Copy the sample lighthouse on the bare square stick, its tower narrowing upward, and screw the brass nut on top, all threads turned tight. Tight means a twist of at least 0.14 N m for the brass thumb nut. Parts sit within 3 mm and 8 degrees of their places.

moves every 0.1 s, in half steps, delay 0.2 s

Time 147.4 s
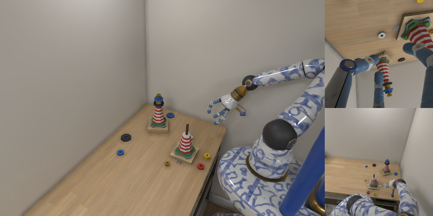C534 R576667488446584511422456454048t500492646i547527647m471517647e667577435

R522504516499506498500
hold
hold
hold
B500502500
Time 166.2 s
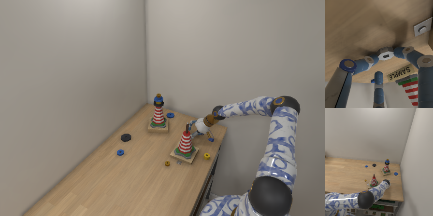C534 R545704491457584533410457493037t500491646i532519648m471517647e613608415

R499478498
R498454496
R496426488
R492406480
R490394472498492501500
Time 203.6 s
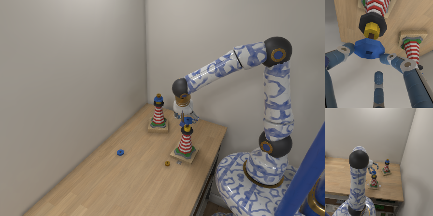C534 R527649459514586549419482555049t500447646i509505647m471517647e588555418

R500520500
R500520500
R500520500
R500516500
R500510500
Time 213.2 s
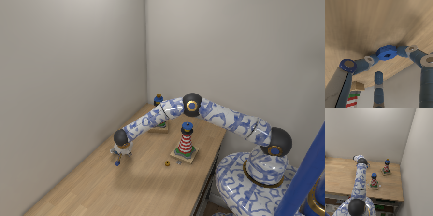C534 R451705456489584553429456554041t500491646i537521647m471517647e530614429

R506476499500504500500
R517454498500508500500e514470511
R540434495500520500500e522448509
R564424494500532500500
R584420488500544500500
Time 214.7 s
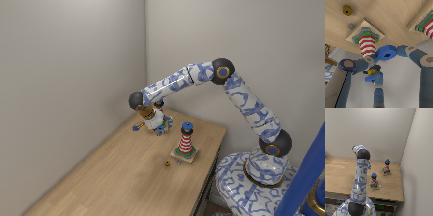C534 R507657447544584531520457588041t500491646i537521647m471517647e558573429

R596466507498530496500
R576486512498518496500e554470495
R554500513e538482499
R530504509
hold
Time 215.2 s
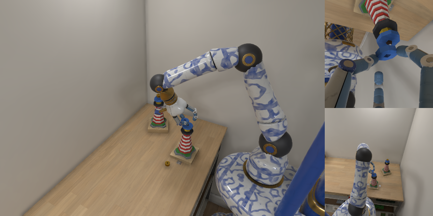C534 R532648448551584515544459580041t500491646i537521647m471517647e574562427

hold
hold
R496504509502500499500
R491510518503502501500
R491514514
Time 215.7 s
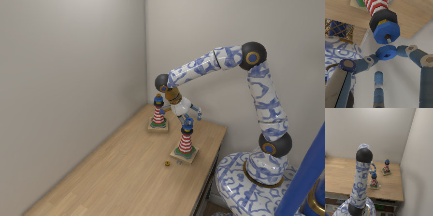C534 R534648449552584515544458579041t500491646i537521647m471517647e574563427

R497516504
R500518500
R500518500
R500516500
R500514500
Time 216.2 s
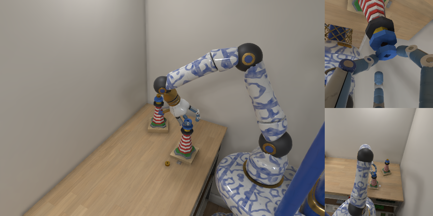C534 R533653452552584515545458579041t500491646i537521647m471517647e572564429

R500508500
hold
hold
Rt500502500i508505500
Rt500503501i509505501
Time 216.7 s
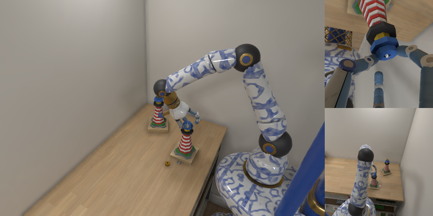C534 R533655452552584515545458579041t500491646i537521647m471517647e571565430

Rt500505500i509505500
Ri507504500
Rt500502499i502501499
Rt500499499i499499500
Rt500496499
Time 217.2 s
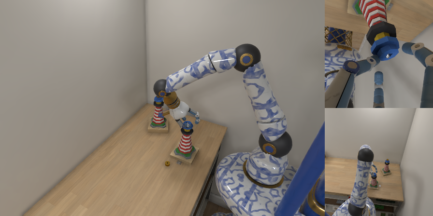C534 R533655451552584515545458579046t500494647i547527647m471517647e571565430

Rt500496499i498499500
Rt500494500
Rt500497501
Rt500501501
Rt500503501
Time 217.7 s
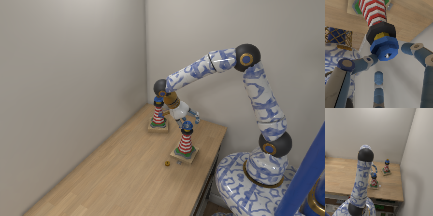C534 R533655452552584515545458579048t500488646i545525647m471517647e571565430

Rt500503500i500501500
Rt500504499
Rt500504499
Rt500504499
hold
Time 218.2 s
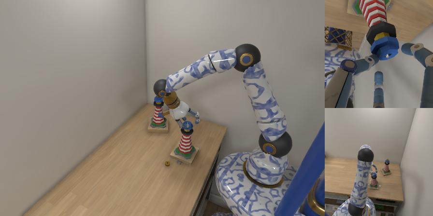C534 R533655452552584515545458579045t500493646i545526647m471517647e571565430

Rt500500499
Rt500498500
Rt500495501
R500498500t500494502
R491488496t500495502
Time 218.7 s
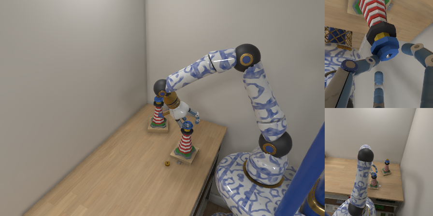C534 R533655452552584515545458579046t500492646i545526647m471517647e571565430

R480476488t500500501
R468478481499496503500t500503499i501500500
R459492476498492505500t500504499
R446518469495480512500
R437544461490468521500
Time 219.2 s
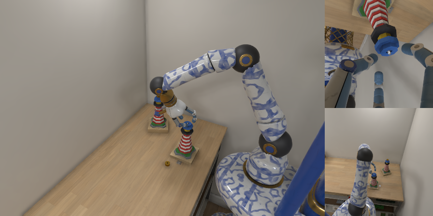C534 R526651448550585516544459580047t500491647i545526647m471517647e569565428

R439572457485458528500e496506509
R450592460479450533500
R465604471473448534500
R476610481472446533500
R484608495474452527500
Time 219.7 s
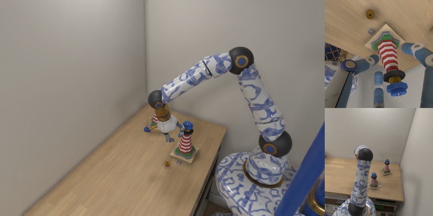C534 R511672438521597516515481597046t500492647i545526647m471517647e567568431

R487600505475462522500e496540565
R490580507481472516500e495540559
R495558507489482510500e493532539
R498532505494492505500
hold
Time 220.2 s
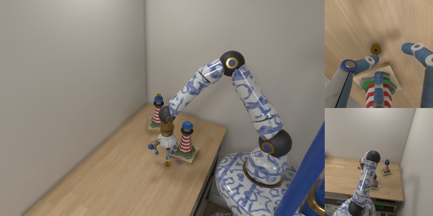C534 R507696438501600501485499599046t500492647i545526647m471517647e564577445

hold
hold
Rt500495499i494496500m506497500
Ri492496500
Rt500495499i492496500
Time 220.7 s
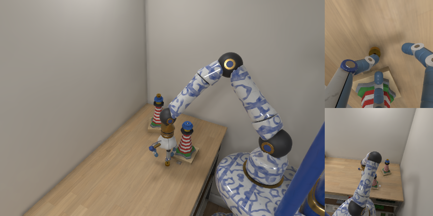C534 R507697438500600500484500599046t500491647i544525647m472516647e565578446

Rt500495499i493496501
Rt500494499i494496500
Rt500493500i494496500
Rt500491501i493496500
Rt500492501i494496500
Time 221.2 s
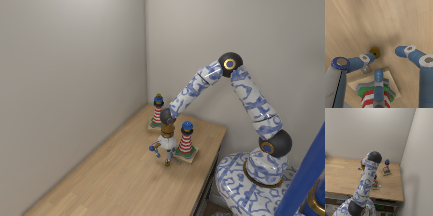C534 R507697438500600500484500599040t500481645i533519647m477514647e565578446

Ri494496500
Ri494496499
hold
hold
R505516493
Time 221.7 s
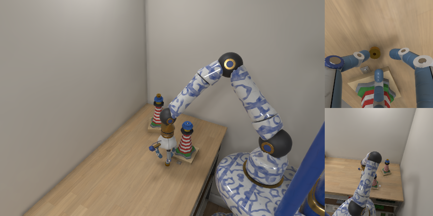C534 R507697438500600500484500599038t500473646i525514647m477514647e565578446

R508532485i499500500
R505534488
R503530496
R502516499
R500504500
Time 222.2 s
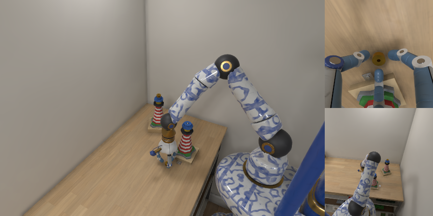C534 R508704436500600500484500599037t500473646i523513646m477514647e561581446

hold
R500500500
Rt500502500i498499500m502499500
Rt500508500i493496500m507496500
Rt500511500i490494500m510494500
Rt500504500i497499500m503498500
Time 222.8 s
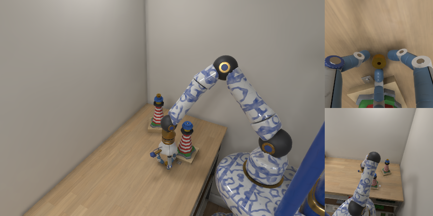C534 R508705436500600500484500599032t500476646i521512646m479512647e561581446

Rt500504498i494497497m507496497
Rt500508496i489494494m512493493
Rt500512494i484491491m516490490
hold
Rt500512495m515492492
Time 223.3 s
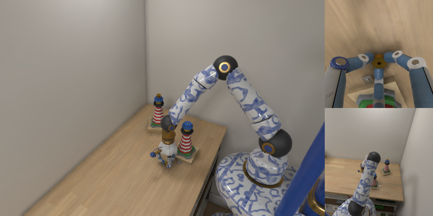C534 R508705436500600500484500599020t500482646i516509646m484509646e561581446

hold
Rt500512494i484491491m516492492
R500496500i484490491
R500478500500498500500t500512494m517492491
R500454500500494500500
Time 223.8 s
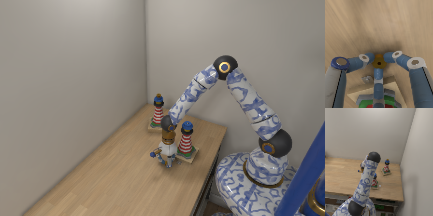C534 R508705436500600500484500599019t500483645i516509645m484508645e561581446

R500426504502484499500
R500406509500472500500e553462497
R507392514500458500500e565462500
R514384522499450498500e570462495
R524384528499446498500e572464492
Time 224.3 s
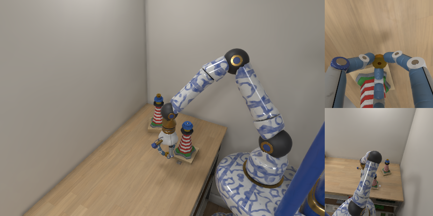C534 R508684438499600501464499593019t500483645i516509645m485509645e573571444

R534388534499446498500e575466488
R546396541499454498500e576468481
R556408548499464498500e575470475
R566426549499478498500e569474469
R569448546
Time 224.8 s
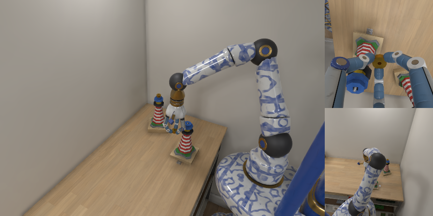C534 R518654448499600500427499568019t500483645i516509645m485509645e594561439

R560470537
R545486526
R523496515
hold
R501500502501500497500
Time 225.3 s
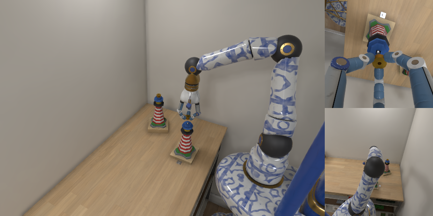C534 R532647456499600500425499566019t500483645i516509645m485509645e605557431

hold
hold
R499510498
R498522496498500501500
R498522496
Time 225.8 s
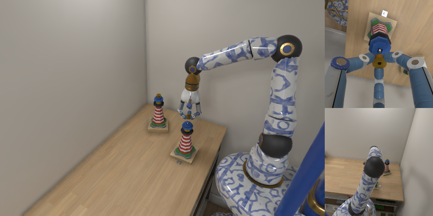C534 R532648456500600501425500566019t500483645i516509645m485509645e604557432

R499516498
R500512500
R500508500
R500506500
R500504500
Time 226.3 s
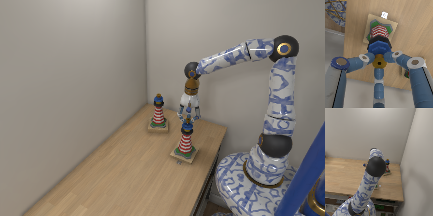C534 R532652456500600500425500566019t500483645i516509645m485509645e604558434

R500502500
R500502500
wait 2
R500502500500546500500t500513493i482489489m517491491e493494486
R500502500500592500500t500514493i481489488m518490490
R499500498500608500500i480489488
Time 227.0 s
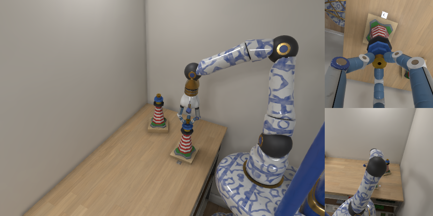C534 R532653456500600500428500569019t500483645i516508645m485509645e603558433

R499500498500610500500e484490470
R500500500500610500500
R500500500500610500500
R500500500502610499500
R500500500502610499500
